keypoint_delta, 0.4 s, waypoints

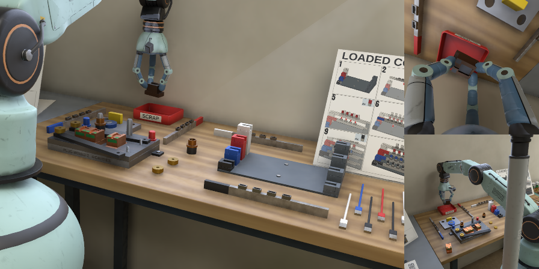R -132 272 1295, -1 100 0, -87 -1 49, 27, tips 0 -39 149, 13 7 146, -8 7 145. Base. Camera 381, 2 31 95, 100 -7 0

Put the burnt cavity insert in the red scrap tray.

R499520509490500513514500491t500520496i501490498m501488496 B500500500
